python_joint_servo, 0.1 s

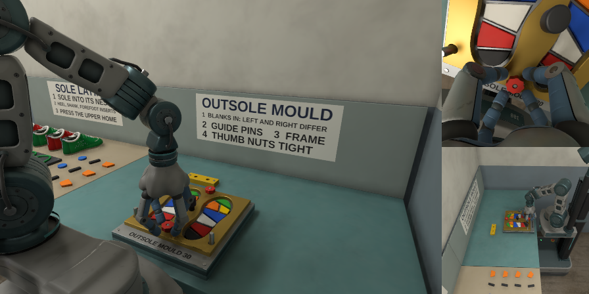R joints -90 121 -2 134 0 48 80, 284 32 64, 0 0 -100, -35 -94 0, 39, tips 0 -29 158, 29 0 158, 0 29 157, -30 0 157. Torso joints 517. Base. Camera -138 -315 450, 84 42 -34, 44 -90 0
arm.servo_j([-1.573, 2.108, -0.036, 2.346, 0.004, 0.835, 1.394])
arm.gripper.move(0.039)
arm.move_thumb(0.000, -0.029, 0.158)
arm.move_index(0.029, 0.000, 0.158)
arm.move_middle(0.000, 0.029, 0.157)
arm.move_ring(-0.030, 0.000, 0.157)
torso.move(0.517)
base.move(0.000, 0.000, 0.000)

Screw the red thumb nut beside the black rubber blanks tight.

arm.servo_j([-1.630, 2.144, -0.010, 2.315, 0.006, 0.838, 0.886])
arm.move_thumb(0.000, -0.029, 0.157)
arm.move_ring(-0.029, 0.000, 0.157)
